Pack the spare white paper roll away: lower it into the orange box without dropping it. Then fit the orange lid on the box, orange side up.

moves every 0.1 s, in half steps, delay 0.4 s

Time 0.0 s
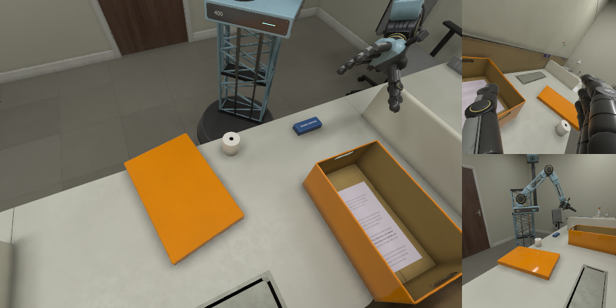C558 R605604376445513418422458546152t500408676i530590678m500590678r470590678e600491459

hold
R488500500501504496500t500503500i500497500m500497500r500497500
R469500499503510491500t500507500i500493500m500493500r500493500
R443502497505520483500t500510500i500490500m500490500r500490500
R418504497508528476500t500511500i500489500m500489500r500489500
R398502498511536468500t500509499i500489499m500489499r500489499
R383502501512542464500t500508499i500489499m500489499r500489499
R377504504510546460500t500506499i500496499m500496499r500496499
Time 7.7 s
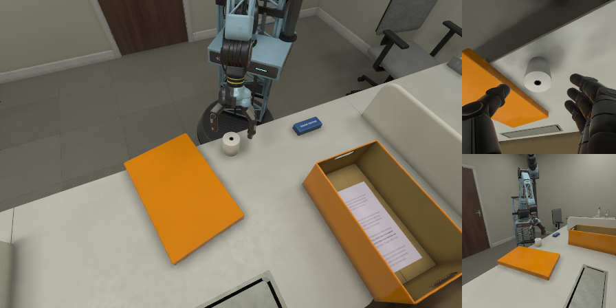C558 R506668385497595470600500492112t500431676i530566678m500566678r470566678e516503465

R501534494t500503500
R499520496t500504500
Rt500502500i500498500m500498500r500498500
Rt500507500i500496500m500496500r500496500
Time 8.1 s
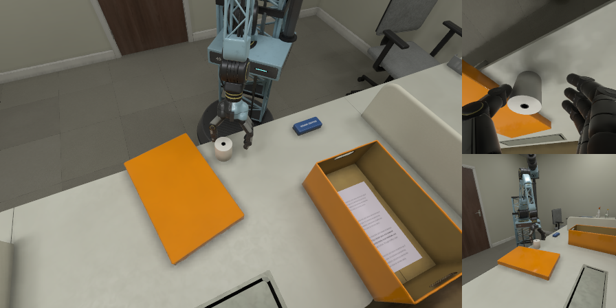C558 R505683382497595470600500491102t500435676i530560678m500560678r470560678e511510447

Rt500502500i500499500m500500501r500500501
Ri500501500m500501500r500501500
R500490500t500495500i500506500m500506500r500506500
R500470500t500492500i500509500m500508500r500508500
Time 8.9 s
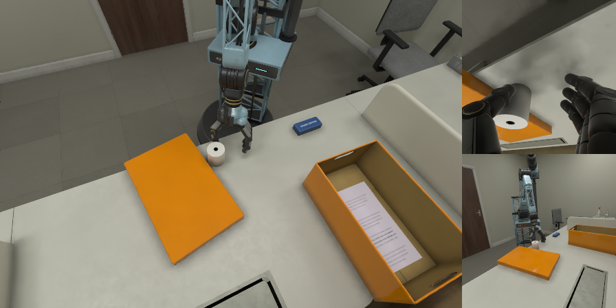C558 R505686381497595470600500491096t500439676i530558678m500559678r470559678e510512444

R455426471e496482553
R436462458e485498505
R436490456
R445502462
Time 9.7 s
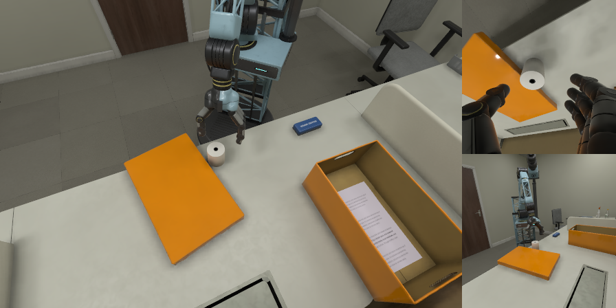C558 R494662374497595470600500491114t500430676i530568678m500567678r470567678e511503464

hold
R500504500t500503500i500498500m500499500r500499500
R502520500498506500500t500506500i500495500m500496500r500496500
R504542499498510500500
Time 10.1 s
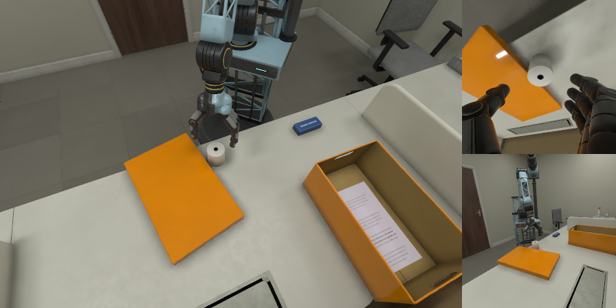C558 R490662372497595470600500491114t500430676i530568678m500567678r470567678e509504461

R503568495498512500500i500495500m500496500r500496500
R503584493498512500500i500495500m500496500r500496500
R501582492498510500500i500495500m500496500r500496500
R500568490t500502500m500496500r500496500
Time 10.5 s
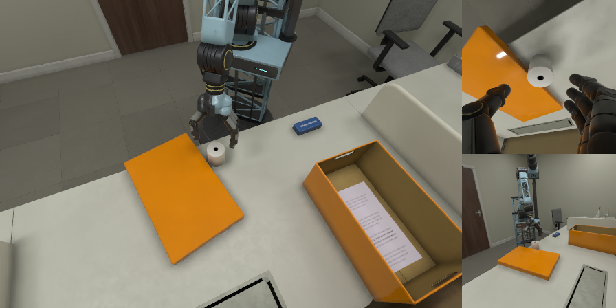C558 R490664371496595469599500489109t500433676i530565678m500566678r470566678e509505460

R498550490498502500500t500503500m500497500r500497500
R499538492t500504500
R499520496t500502500i500498500
Rt500507500i500495500m500496500r500496500
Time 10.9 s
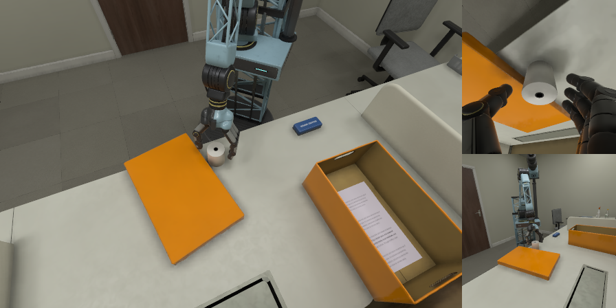C558 R490681370494595469598501481102t500435676i530559678m500561678r470561678e507512443

Rt500513500i500492500m500492500r500492500
Rt500514500i500494500
Rt500501500i500504500m500502500r500502500
R502494502t500494500i500508500m500508500r500508500
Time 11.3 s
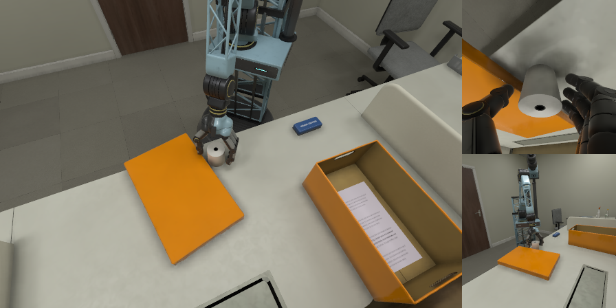C558 R490685369493595468598501481098t500437676i530558678m500559678r470559678e505515439

R503478506t500487500i500512500m500512500r500512500
R502452512t500485500i500511500m500512500r500512500
R501430516t500490500i500508500
R503418516t500495500i500505500
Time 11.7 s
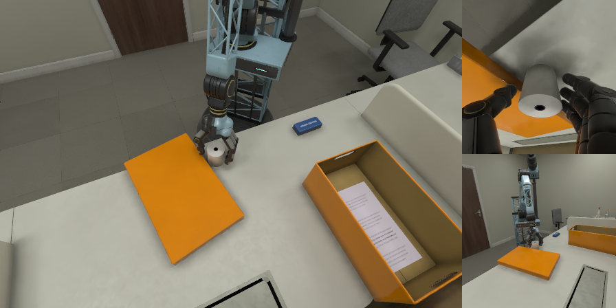C558 R490685369492595468598502481087t500444676i530555678m500554678r470554678e506515439

R503418516e534462584
R502428514e530470572
R502446512e521480553
R501468506
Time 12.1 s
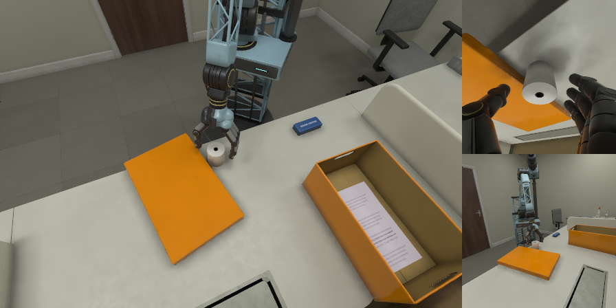C558 R490673371494595468598500481114t500430676i530567678m500567678r470567678e509508451

hold
R500496500
hold
hold
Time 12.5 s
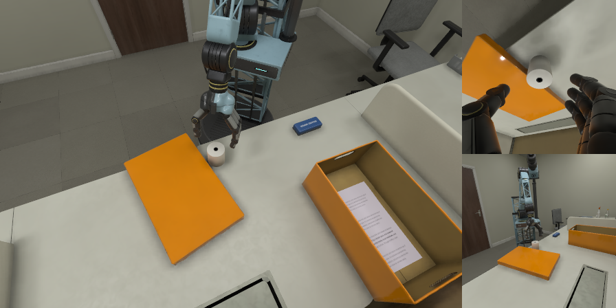C558 R491662374494595468598500481115t500430676i530568678m500568678r470568678e514504463

R499520496t500503500i500499500m500499500r500499500
R499544492t500506500i500495500m500496500r500496500
R496572486m500492500r500492500
R497582484i500495500m500496500r500496500
R497580484i500495500m500496500r500496500
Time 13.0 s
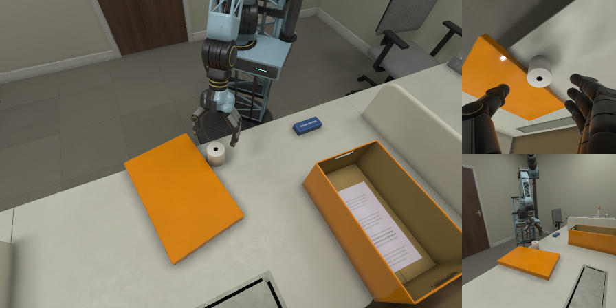C558 R491661374494595468598500481115t500430676i530568678m500568678r470568678e514504462

R498568486i500495500m500496500r500496500
R498550490t500502500
R499536492t500503500
R499520496t500501500i500500499m500501500r500501500
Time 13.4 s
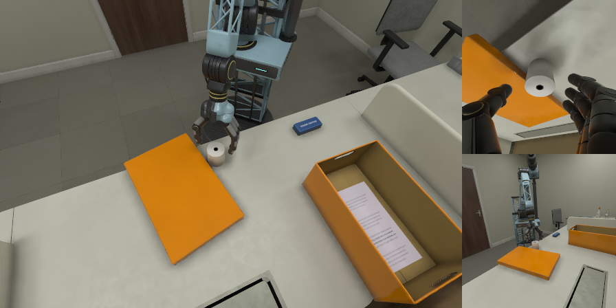C558 R490675371493595469598501481104t500435676i530563678m500562678r470562678e509511447

Rt500505500i500497500m500498500r500498500
Rt500511500i500494500m500494500r500494500
Rt500516500i500492501m500491500r500491500
Rt500501500i500502500m500501500r500501500
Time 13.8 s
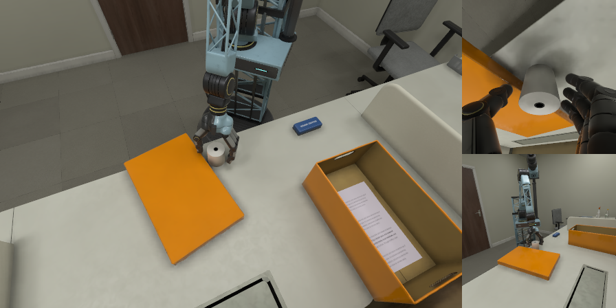C558 R490685369493595468598501481100t500436676i530559678m500559678r470559678e505515440

R503492504t500494500i500508500m500508500r500508500
R501476506t500486500i500513500m500513500r500513500
R502452510t500486500i500512500m500512500r500512500
R502430514t500491500
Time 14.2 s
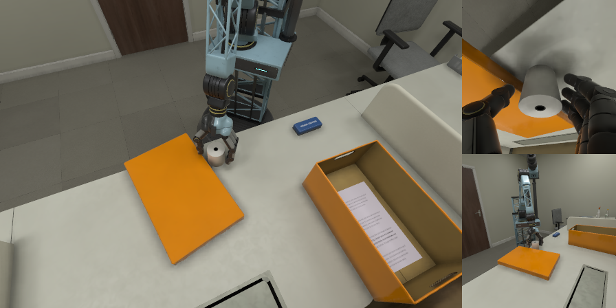C558 R489685369493595468598501481086t500444676i530553678m500553678r470553678e505515439

R503418516
R503416518t500498499
R502430514e534470570
R502448512
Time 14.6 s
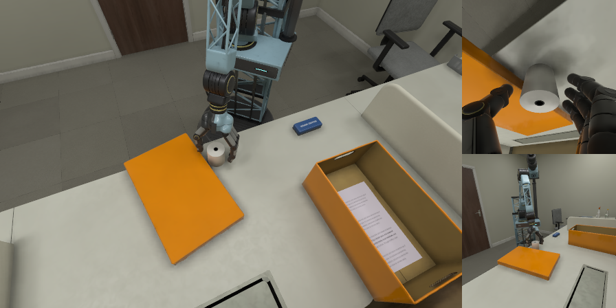C558 R490679370493595468598501481110t500433677i530566678m500566679r470566679e508510447

R501468506
R498486502
hold
hold
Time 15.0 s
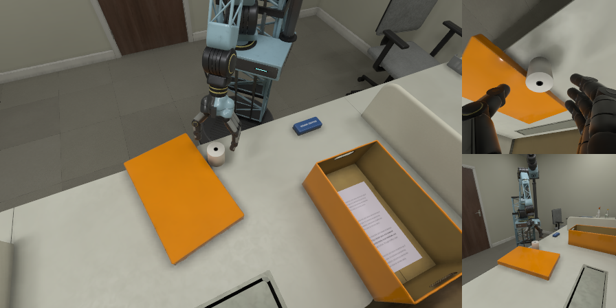C558 R491664374494594468598500481115t500430676i530568678m500568679r470568679e514504462

hold
R499518496t500503501i500499500m500500499r500500499
R498538490t500506501i500495500m500496500r500496500
R497564484t500506500i500492500m500493500r500493500
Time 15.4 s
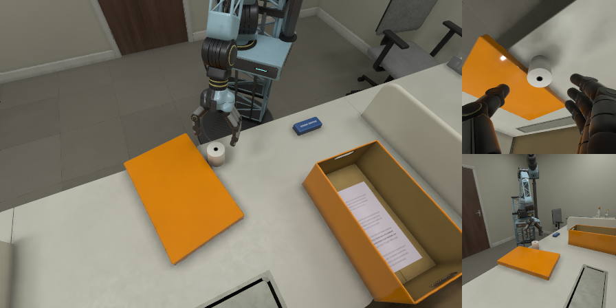C558 R491661374494595468598500481115t500430676i530568678m500568679r470568679e514503464

R497574482502500500500t500504500i500496500m500495500r500495500
R497572484i500496500m500495500r500495500
R498560486i500496500m500496500r500496500
R497546492t500501500
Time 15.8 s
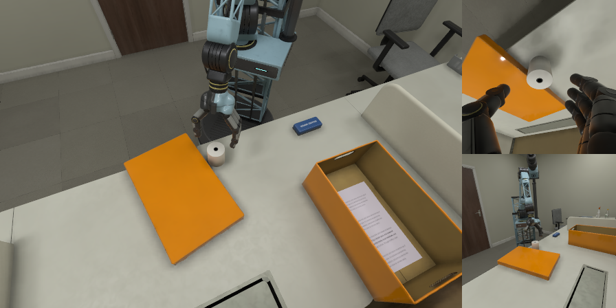C558 R490666373494595468598500481110t500433676i530566678m500566678r470566678e513506456

R499534494t500503500
R499520496t500502500i500501500m500500499r500500499
Rt500505500i500497500m500497500r500497500
Rt500501500i500499500m500499500r500499500
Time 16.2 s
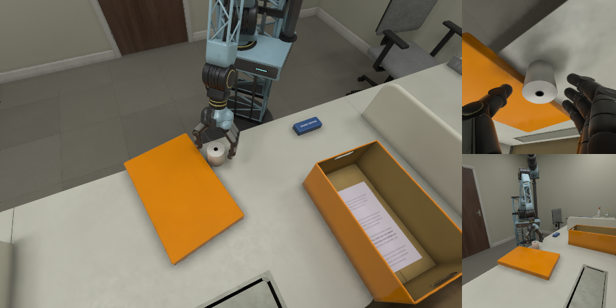C558 R490679370493595469598501481102t500435676i530560678m500560678r470560678e508512443

Rt500502500i500499500m500499500r500499500
Ri500501500m500501500r500501500
Rt500503500i500497500m500496500r500496500
Rt500506500i500493500m500493500r500493500
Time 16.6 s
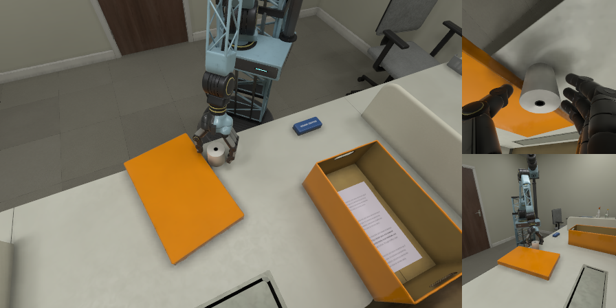C558 R490683369494595469598501481097t500438676i530558678m500558678r470558678e506514441

Rt500509500i500490500m500489500r500489500
Rt500511500i500488500m500488500r500488500
Rt500509500i500488500m500488500r500488500
Rt500508500i500488500m500488500r500488500
Rt500509500i500488500m500501500r500488500
Rt500511500i500488500r500489500
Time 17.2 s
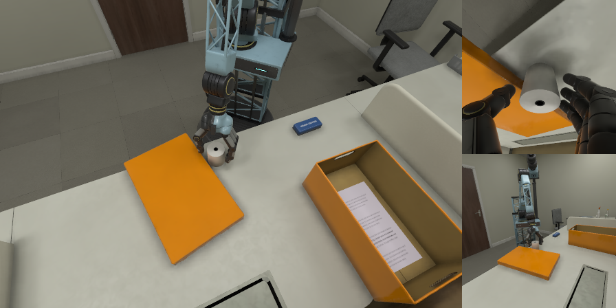C558 R490683369494595469598501481083t500444676i530551678m500550678r470550678e506514441

Rt500504499i500500499m500497499r500500499
Rt500507498i500500499m500489499r500501499
Rt500512497i500496498r500498499
Ri500496499r500497500
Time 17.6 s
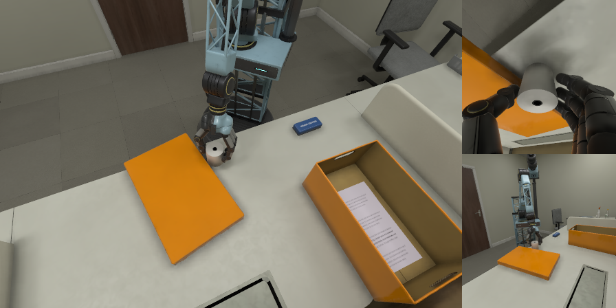C558 R490683369494595469598501481068t500451676i530539678m500542678r470538678e506514441

Rt500515497i500494499m500487498r500494499
Rm500486498
Rt500515498i500494499
hold
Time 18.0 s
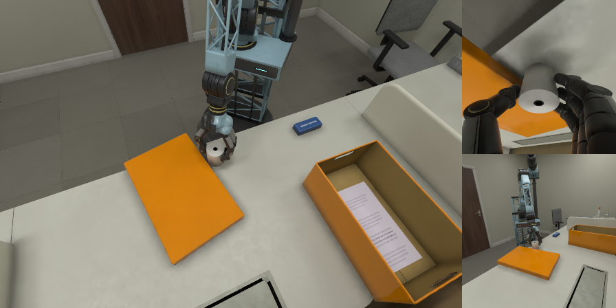C558 R490683369494595469598500481066t500455675i530536677m500544678r470535677e506514441

hold
R500480500
R500456500
R500426500
R500406502
R500388500
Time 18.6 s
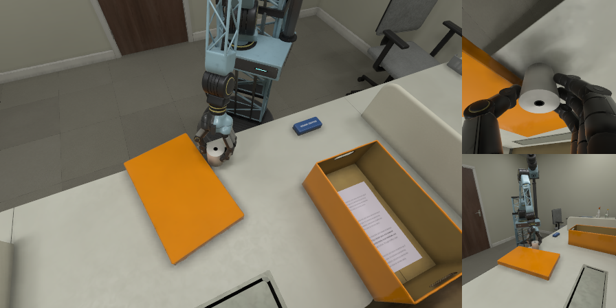C558 R490682369494595469598500481065t500455675i530535677m500544678r470533677e506513442

R502380500
R504378497
R507380495500498502500
R522384488500496502500
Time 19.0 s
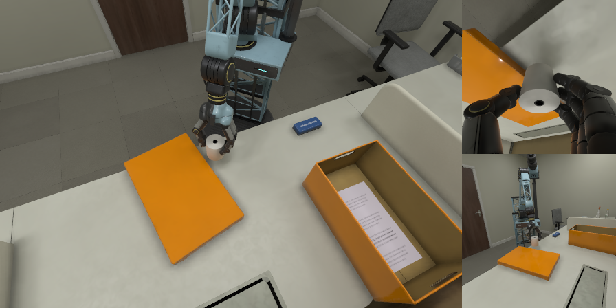C558 R490665369494595469598500481065t500455675i530535677m500544678r470533677e513506457

R543394479500494500500
R570416468500490500500e496492537
R589438459500488500500e498498512
R598464456500486500500
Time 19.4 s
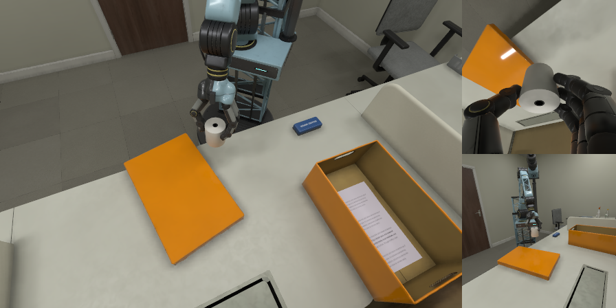C558 R491644369494595469598501482065t500455676i530535677m500544678r470533677e515501471

R608482452500484500500
R612494452500482500500
R610498452500482498500e513512453
R608498452500484498500e506512452
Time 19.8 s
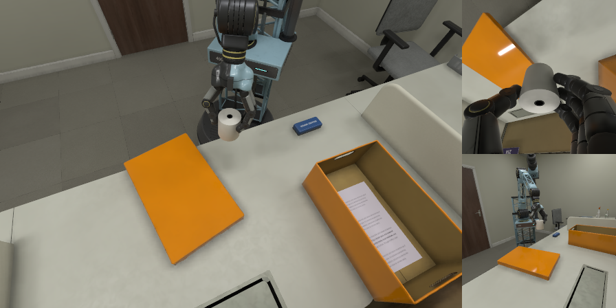C558 R505629362496595469599501489065t500455676i530535677m500544678r470533677e515499480

R608498452498484498500e506514448
R610498452498484498500
R610500454500482498500
R608498454500482498500e517522443
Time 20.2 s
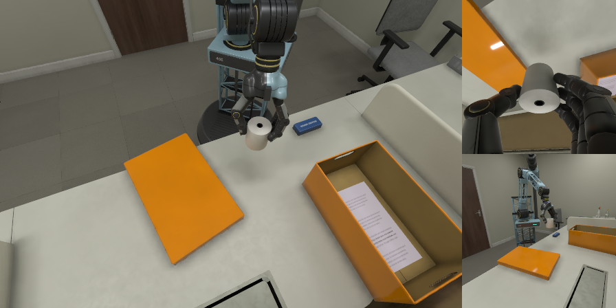C558 R529628350500595469600501502065t500455676i530535677m500544678r470533677e518501470

R608500452500484500500e512526439
R608498452498484500500e512528437
R610498452498484498500e514530437
R610498454500484498500e514532435
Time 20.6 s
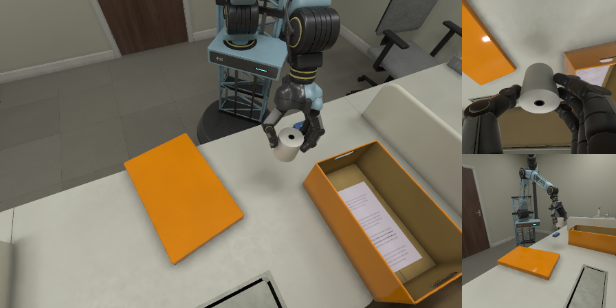C558 R551628340504595469599501514065t500455676i530535677m500544678r470533677e522505459

R608498454500484498500e513538431
R608498452500482498500e513542429
R608498452498482498500e514548427
R608498452498484498500e516554422
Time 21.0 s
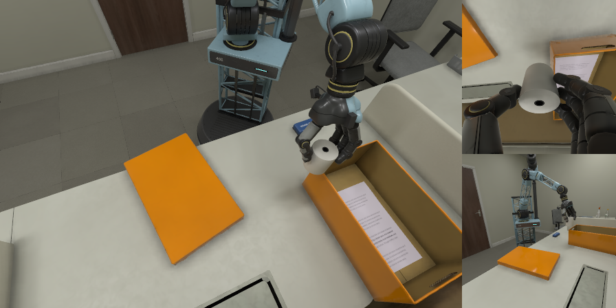C558 R573628330506595470597501524065t500455676i530535677m500544678r470533677e524511446

R608500452498484498500e518560422
R608502452500484498500e517568416
R606508454500484498500e517578414
R598526456498486498500e519584416
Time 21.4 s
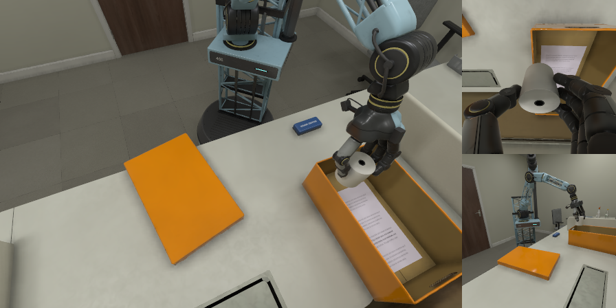C558 R594628320510595471594501535065t500455676i530535677m500544678r470533677e527521430

R587548462498486498500e520590422
R564576471498490498500e515584431
R542598481500494498500e505576442
R519612491e499560458
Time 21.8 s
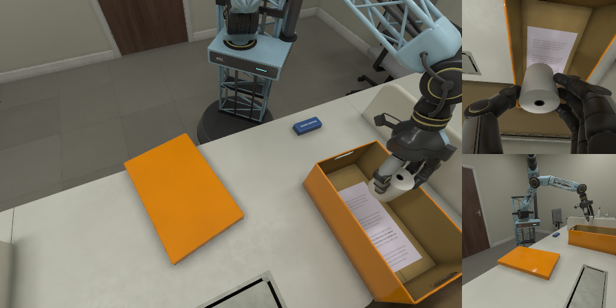C558 R613629311513595472590501544065t500455676i530535677m500544678r470533677e530532417

R506616499498498498500
R498618502e497544472
R499612504e497546472
R496598501
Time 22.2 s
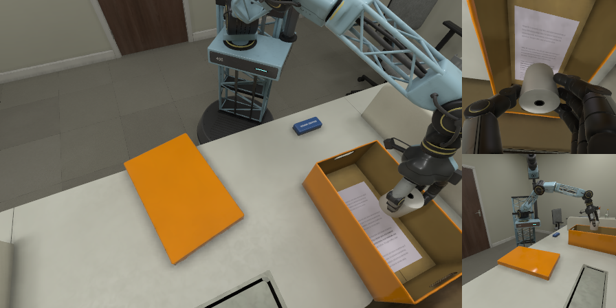C558 R625649305515595473587500549065t500455676i530535677m500544678r470533677e534553401

R498578502e501536480
R498554502e497530482
R498538502
R500518502
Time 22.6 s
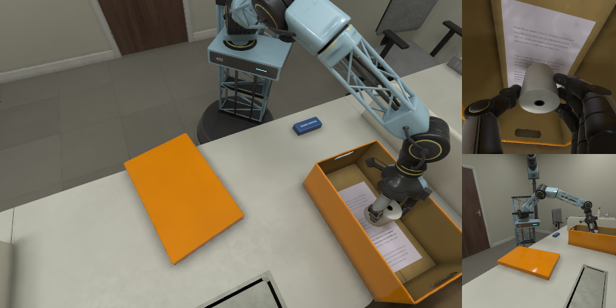C558 R625671305515595472587501550065t500455676i530535677m500544678r470533677e534562395

hold
R498498500
hold
hold
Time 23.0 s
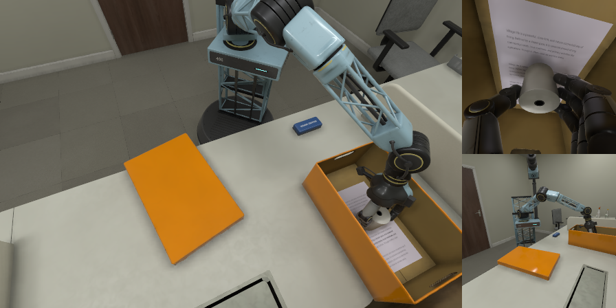C558 R625680306515595472587501550065t500455676i530535677m500544678r470533677e534567393

R500500502
R500504502
R500508500
R498510500
R498510500
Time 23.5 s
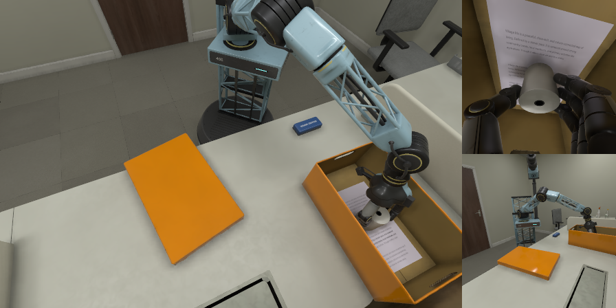C558 R625680306515595472587501550065t500455676i530535677m500544678r470533677e534567393

R498510502
R500510500
R500498500
hold
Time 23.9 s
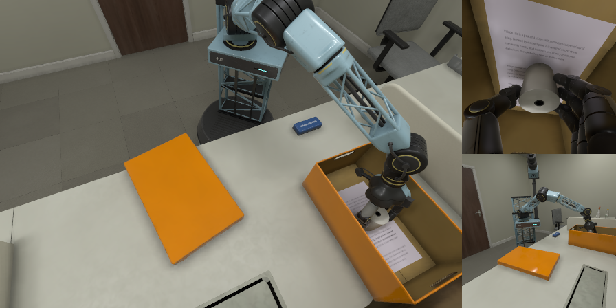C558 R625682306515595472587501550065t500455676i530535677m500544678r470533677e534568392

hold
hold
hold
hold
